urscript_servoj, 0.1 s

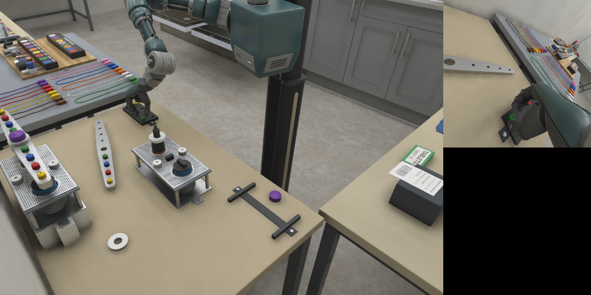R joints 106 29 -123 122 65 -90 142, 462 -102 849, -1 0 -100, 68 -73 -1, 25, tips 15 27 125, 24 67 126, 6 67 125, -10 40 66, -22 39 60. Torso joints 623. Base. Camera 666 937 1458, -36 -71 -60, -89 46 -1
servoj([1.8486, 0.5056, -2.1408, 2.1325, 1.1365, -1.5763, 2.4795])
rq_move(189)
set_thumb([0.015, 0.027, 0.125])
set_index([0.024, 0.067, 0.126])
set_middle([0.006, 0.067, 0.125])
set_ring([-0.010, 0.040, 0.066])
set_little([-0.022, 0.039, 0.060])
set_torso([0.623])
set_base([0.000, 0.000, 0.0000])

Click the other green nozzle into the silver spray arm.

servoj([1.8440, 0.5190, -2.1484, 2.1500, 1.1245, -1.5778, 2.4920])
set_little([-0.021, 0.039, 0.059])
set_base([0.000, 0.000, 0.0003])
